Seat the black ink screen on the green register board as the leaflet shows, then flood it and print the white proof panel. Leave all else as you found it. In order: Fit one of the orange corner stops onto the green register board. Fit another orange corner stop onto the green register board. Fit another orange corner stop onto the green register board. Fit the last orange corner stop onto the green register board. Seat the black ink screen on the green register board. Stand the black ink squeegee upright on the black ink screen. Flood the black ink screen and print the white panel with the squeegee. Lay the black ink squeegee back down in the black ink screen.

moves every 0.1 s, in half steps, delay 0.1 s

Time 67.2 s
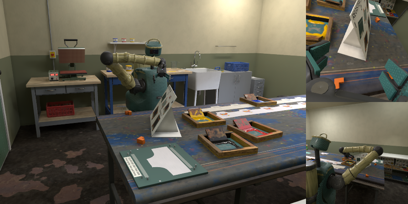C515 R522585735503563423400498495112e407537739

hold
R500494500
R500484500e500484500
R500470502e500468500
R502456502e500458500
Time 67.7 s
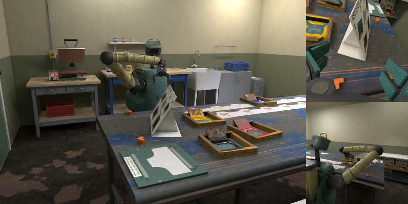C515 R521582735503563423400498495112e407536739

R502446500e498456504
R500450500e498456502
R500456502e500458500
R500460500e500458500
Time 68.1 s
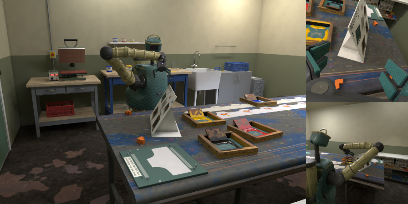C515 R521571735503563423400498495112e407527740

R500460500e500458500
R500460500e502458498
R502458502e502456500
R502458500e500458500
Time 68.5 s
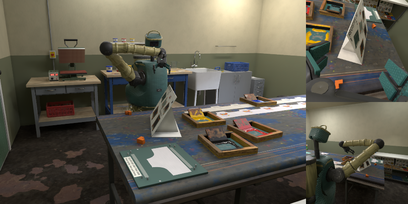C515 R521562735503563423400498495112e407518740

R500466500e502462496
R500484500e502476496
hold
hold
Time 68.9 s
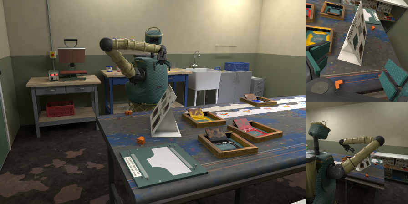C515 R522557735502563423400498495112e407510739

hold
hold
hold
B500500504
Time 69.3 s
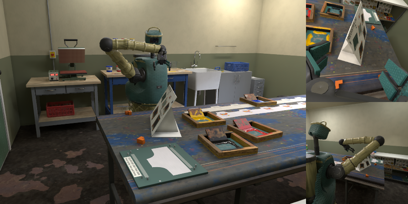C515 R522557735503563423400498495112e407510739

B500500513
B500500524
R504500500 B499500537
R504500502 B498500549
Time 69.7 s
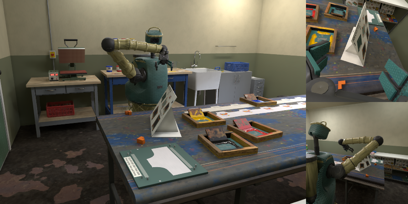C515 R528557736506563423400498491112e412510736

B498500558
R504498504 B498500565
B500500571
B501500574
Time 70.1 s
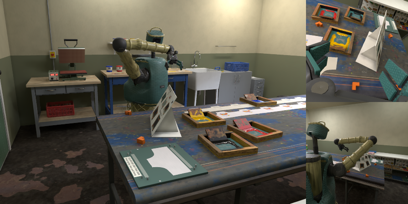C515 R552557745520563425404498473112e436510725

B502500576
B502500577
B501501579
R502500502 B499501580
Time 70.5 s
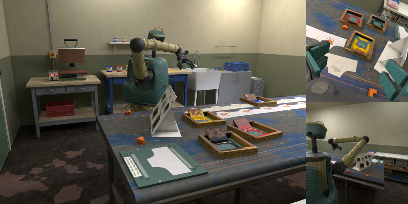C515 R584557763538563433413498450112e481509714

B498501577
B498501570
B499501563
B501502553
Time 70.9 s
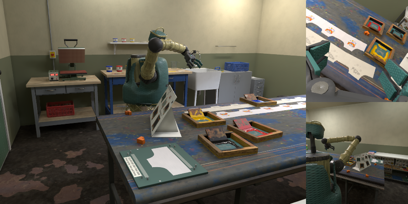C515 R603557782550563441424498435112e507509715

B501502541
B501502529
R496498498 B501501518
B500501507
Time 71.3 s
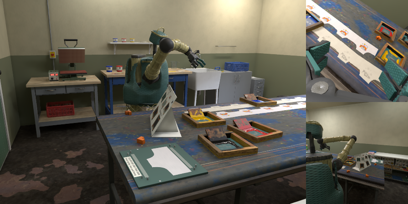C515 R613557795556563447432498426112e528509718

R498500498
hold
hold
hold
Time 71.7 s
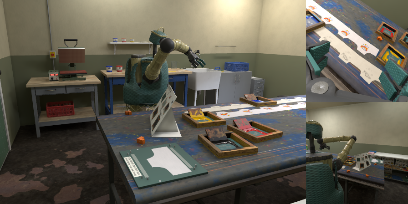C515 R613557796557563447433498426112e530510718

R517510459502510500460 B500500500
R532522420504520502460e480522477
R541532401504524502460e471516480
R539530402502524502470
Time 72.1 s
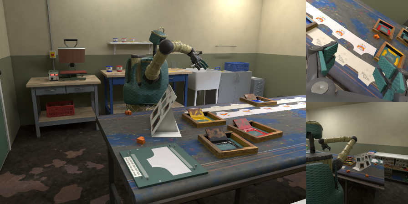C515 R618560784551565443426499433077e528512715

R536528408502524502500
R539532406502522500500
R539536404502522500500
R539536406502524500500
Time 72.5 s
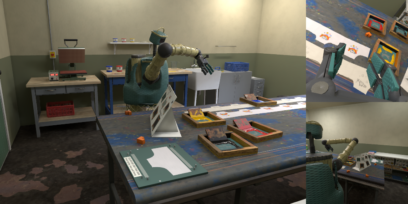C515 R627567764540567437416499446060e525518710

R538538410500524500500
R538540410498522500500
R536544408500522500500
R536544408500524500500e519530487
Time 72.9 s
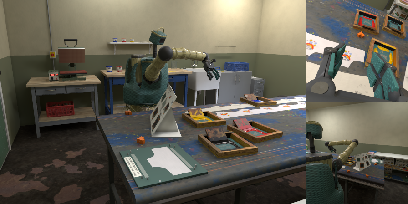C515 R635575744528568432408499462060e527525707

R536546412498524500500e523530490
R536550414498522500500
R536550414498520500500
R534552416498520500500
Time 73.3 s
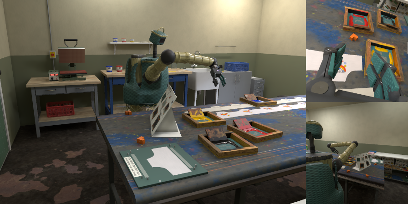C515 R644587722514568428402498480060e532532705

R536554418496520498500
R536558418496520498500
R534558420496520500500
R534560420496520500500
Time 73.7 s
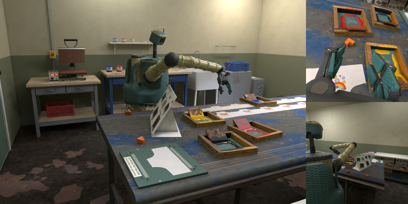C515 R650598706504567426400499494060e538536705

R533562422496518498500
R533566424496518498500
R531568426496518500500
R531568426496518500500
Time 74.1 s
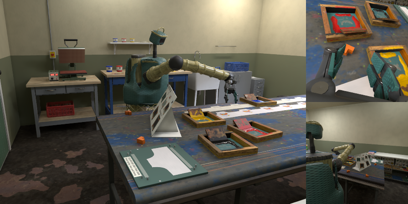C515 R657612688492565424400499509060e547542706

R531570428496516498500
R528566436496514498500
R519540461496510498500
R507512488
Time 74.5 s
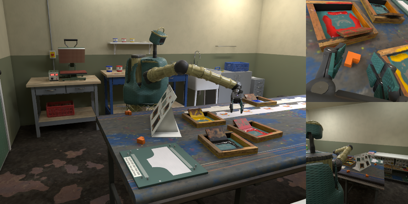C515 R663626673483563425402499522060e559551709

hold
hold
hold
R502502500
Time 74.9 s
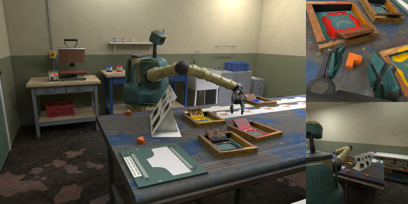C515 R664626673483563424402500522060e560552709

R502500502
hold
R502500502
hold
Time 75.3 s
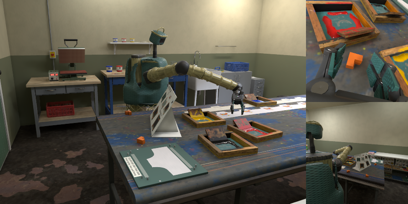C515 R664627673483563424402500522060e560552709

hold
hold
R495520484500500500513
R488544465
R485556457
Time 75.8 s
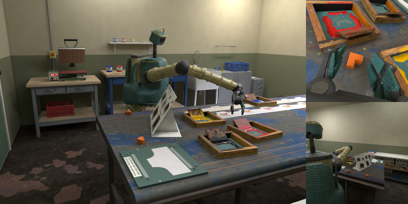C515 R663630671483563424402500522071e560555709

R489550463
R492534475
R493522483
R497512490
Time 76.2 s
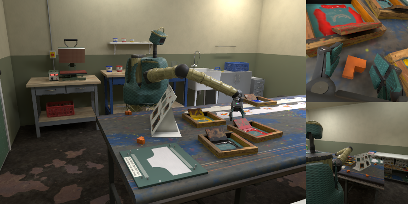C515 R662639664483563424402500522073e560558707

hold
hold
R500496504500500500460
R500498502500500500460
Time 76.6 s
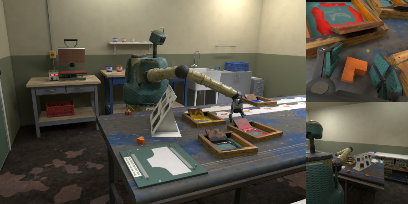C515 R661641662483563424402500522073e560559707

R500500500500500500460
R500500500498500500460
R500500502498500500490
R500500502500500500490
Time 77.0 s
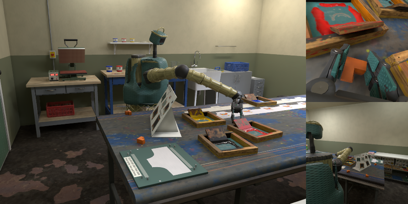C515 R661641662483563424402500522043e560559707

R500500502500500500490
hold
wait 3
R500480502
R500460502e488492495
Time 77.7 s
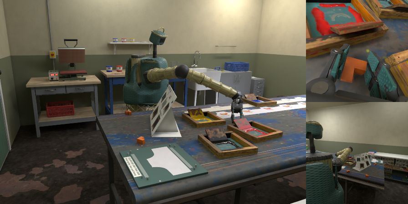C515 R661640662483563424402500522043e560559707

R500444502e486482497
R498438500e488476499
R502424498500500502500
R502408496500498502500
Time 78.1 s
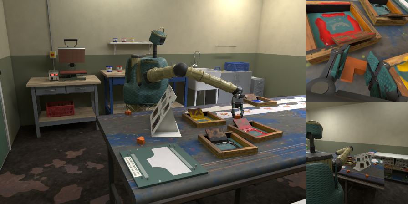C515 R661626662483563424402500522043e557554707

R502402496500498500500
R502400494
R503404490500498500500
R503404488
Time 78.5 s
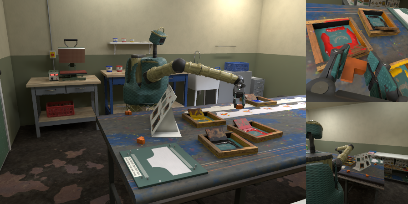C515 R662608661484563424402500520043e554547707

R503404486
R505402484498498500500
R507404482498496500500
R506404478500496500500
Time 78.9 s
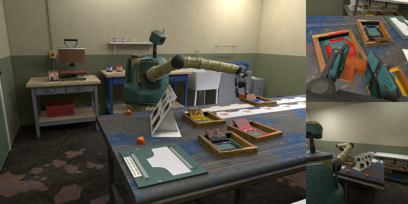C515 R663587657485563424402500519043e552540709

R506404476500496500500
R506408472
R508408468498496500500
R508416468498494500500
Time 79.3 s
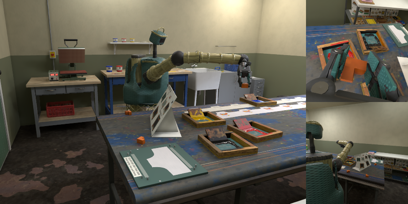C515 R664565650488563424401500516043e553532713

R505448480
R502480494
hold
hold
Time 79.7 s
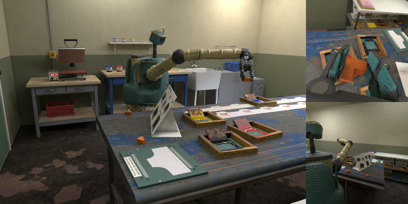C515 R665558647489563423401500514043e554531715

hold
hold
R498498504
R498496504
R498494504
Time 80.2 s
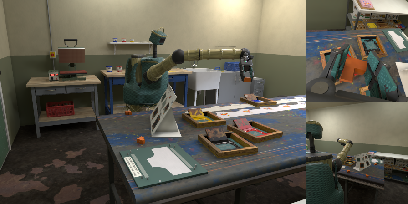C515 R665558647489563423401500514043e553531714

hold
hold
hold
B500500502
B500500513
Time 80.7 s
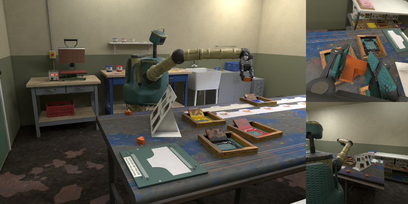C515 R665558648489563423401500514043e553530714

B500500531
R507498509 B500500547
B500500557
R505496510 B500500559
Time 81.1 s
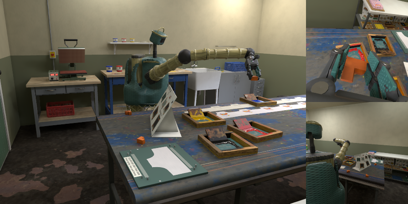C515 R688558667498563422400500503043e567530720

B500500553
B500500541
R495502492 B500500523
R495500492
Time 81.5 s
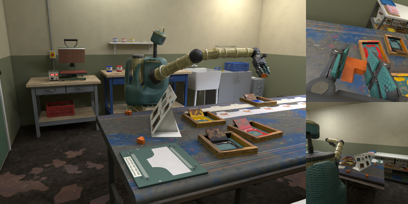C515 R716558697508562422401500489043e590530734

R492496495
hold
hold
hold
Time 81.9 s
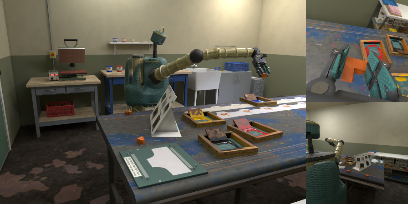C515 R716558697509563423401500489043e591530734

hold
hold
hold
hold
hold
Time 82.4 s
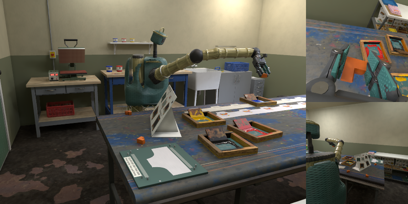C515 R716558697509563423401500489043e591530734

B498500501
B495500504
B492500506
B488500509
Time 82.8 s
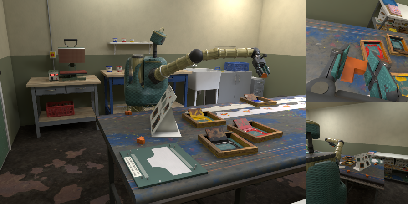C515 R716558698509563423401500488043e591530735

B485500511
B482500514
B478500516
B474500518
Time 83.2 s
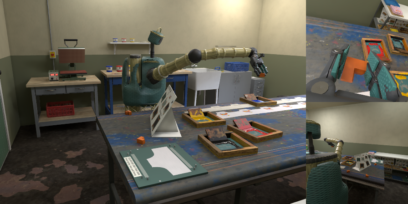C515 R715558706512563423401500485043e589530738

B472499520
R501498518 B467499520
B465499523
B463499526
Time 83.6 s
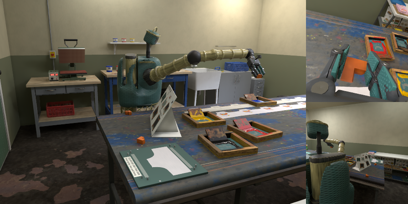C515 R712561714516564425402500479043e585529745

B459499529
B457499531
R499496510 B454498533
B451498534
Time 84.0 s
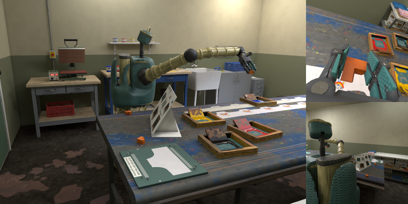C515 R706556742523562425405500470043e578526756

B449498534
B446498535
B443498537
B441498538
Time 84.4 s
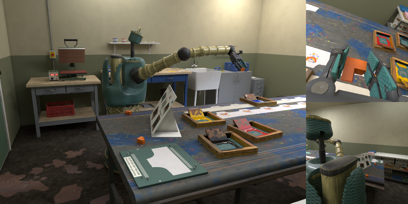C515 R697556766531562428408500460043e570529763

B439497542
B437497544
R490484529 B436497543
B434497544
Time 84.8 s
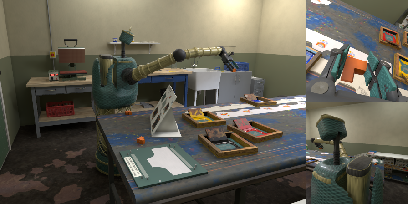C515 R684558788540563433414500449043e556529771

B431497546
B431497547
R507512480 B429497548
B428497548
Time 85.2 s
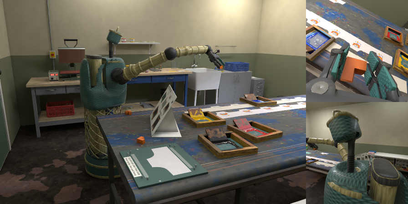C515 R663556819550562439423500437043e541530780

B426496550
B425496552
B425496550
B425496551
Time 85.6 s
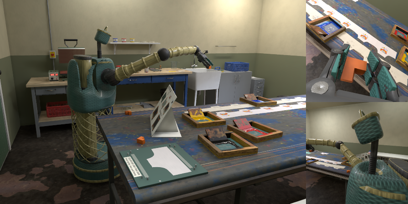C515 R639558841558563448433500426043e524530786

B423496552
B423496551
B423496551
B423496552
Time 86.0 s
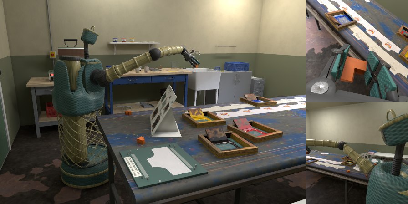C515 R606558865566563459447500415043e500530790

B423496552
B424496552
B424496551
B424496551
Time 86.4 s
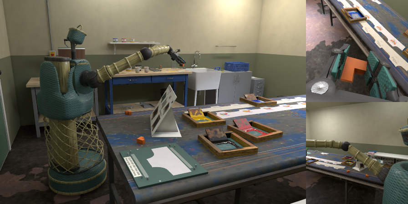C515 R576558880571563469460500408043e485530790

B426496550
B427496549
R500500500 B427496547
B428496546
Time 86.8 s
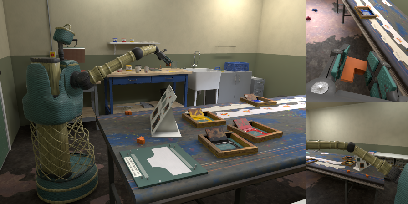C515 R542558892575563481475500403043e466530789

B430497545
B431497544
B433497544
B434497544
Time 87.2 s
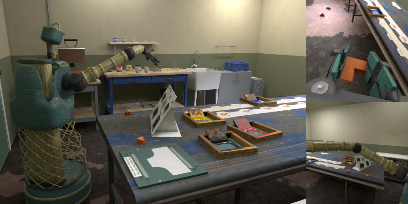C515 R509558896577563492489500401043e448530783

B436497541
B437498540
R500498498 B440498538
B442498538
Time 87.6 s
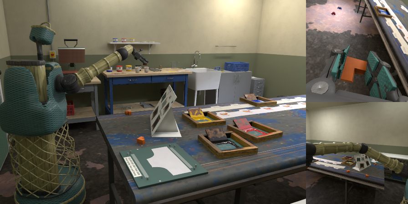C515 R479558896578563502503500400043e433530777

B445498536
B447498535
R500498498 B450498533
B452499530
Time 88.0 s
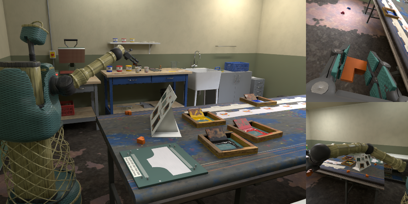C515 R452558894577563511514500401043e420530770

B455499528
B458499528
B460499526
B463499524
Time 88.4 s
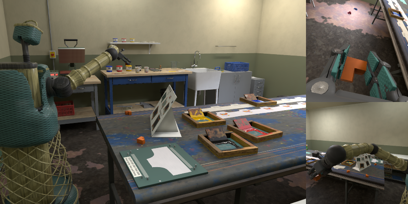C515 R430558889576563519524500403043e410530760

B467499522
R500500500 B469500519
B473500516
R504498496 B476500516
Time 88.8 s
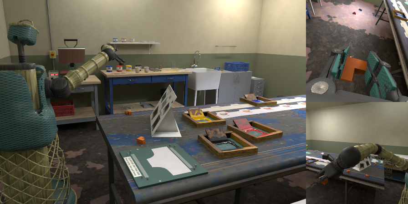C515 R417558884574563523530500405043e404530755

B479500515
B482500513
B486500511
B489500508
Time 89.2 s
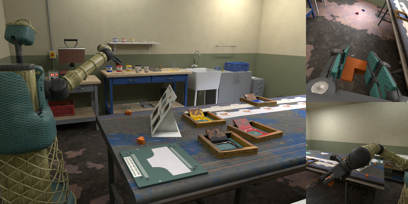C515 R409558881573563526533500406043e402530752

B493500506
B496500504
hold
hold
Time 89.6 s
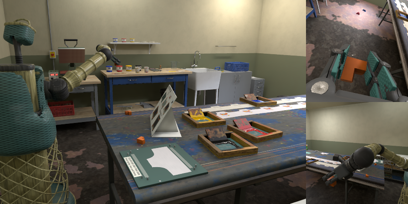C515 R407558880573563527535500406043e401530750

hold
B500500499
B500500494
B500500487
